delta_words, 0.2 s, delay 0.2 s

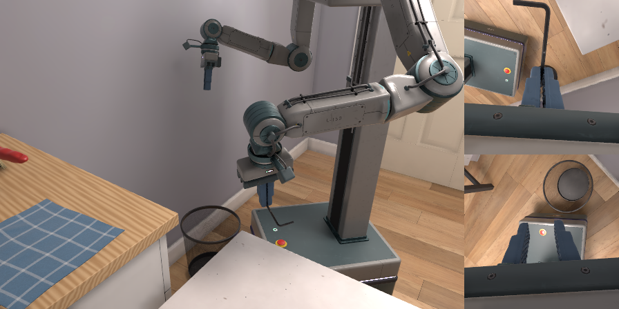R -92 440 1401, -7 94 -34, -21 32 92, 30. L 78 490 722, 7 98 20, -95 13 -30, 3. Camera 1312, 0 46 89, 100 -1 0

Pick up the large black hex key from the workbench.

R right 19 down 44 near 34 tipnear 9 ccw 1 tipright 12 L left 15 down 4 away 129 tipaway 14 cw 48 tipleft 10 close 3
